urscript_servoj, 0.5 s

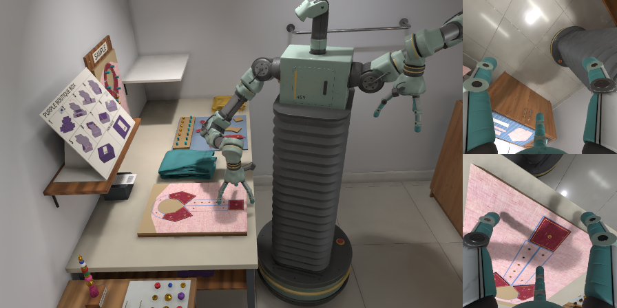R joints 20 39 -34 117 97 -136 78, 374 -254 61, 0 0 -100, 95 31 0, 142, tips 0 -78 147, 69 40 147, -69 40 147. L joints -4 127 25 125 -80 99 -78, 308 331 481, 0 0 -100, 0 -100 0, 142, tips 0 82 147, 71 -41 147, -71 -41 147. Torso joints 481. Base. Camera 1513 193 1073, -78 -31 -55, -34 94 -5
servoj([0.3518, 0.6777, -0.5991, 2.0454, 1.6883, -2.3775, 1.3633]) # right
rq_move(0) # right
set_thumb([0.000, -0.078, 0.147]) # right
set_index([0.069, 0.040, 0.147]) # right
set_middle([-0.069, 0.040, 0.147]) # right
servoj([-0.0663, 2.2201, 0.4280, 2.1846, -1.3905, 1.7339, -1.3698]) # left
rq_move(0) # left
set_thumb([0.000, 0.082, 0.147]) # left
set_index([0.071, -0.041, 0.147]) # left
set_middle([-0.071, -0.041, 0.147]) # left
set_torso([0.481])
set_base([0.000, 0.000, 0.0000])

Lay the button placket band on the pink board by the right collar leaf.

servoj([0.1834, 0.9700, -0.3446, 2.1704, 1.8296, -2.2627, 1.1936]) # right
rq_move(74) # right
set_thumb([0.000, -0.064, 0.147]) # right
set_index([0.048, 0.028, 0.147]) # right
set_middle([-0.047, 0.027, 0.146]) # right
servoj([-0.0656, 2.2192, 0.4276, 2.1864, -1.3909, 1.7332, -1.3684]) # left
